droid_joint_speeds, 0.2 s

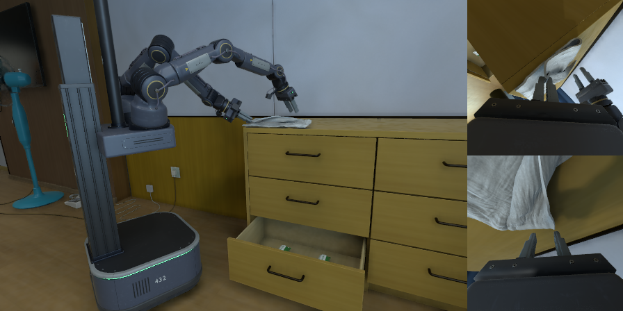R joints -6 69 -19 38 -7 42 10, 792 -231 803, 52 -6 -85, 13 99 1, 36. L joints -72 84 -54 98 -21 -31 3, 561 -152 772, 74 -42 -53, 65 24 72, 4. Torso joints 403. Camera -258 -1247 921, 53 81 -24, 83 -56 -5

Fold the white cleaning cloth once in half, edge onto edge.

[-0.11, 0.38, -0.17, -0.23, -0.03, -0.11, 0.48, 0.67, 0.00, 0.00, 0.00, 0.00, 0.00, 0.00, 0.00, 1.00, 0.000]
